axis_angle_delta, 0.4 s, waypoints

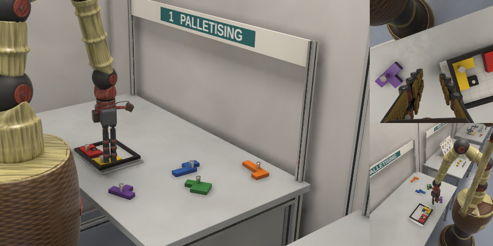R 286 280 95, 0 1 -100, -21 98 1, 36. Base. Camera 306 -1392 888, 14 92 -38, 99 -14 1

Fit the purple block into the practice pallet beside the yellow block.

position: 3.5 -11.2 -0.9; rotation: -0.02 0.00 -1.00 29.2
base: 0.0 0.0 0.0
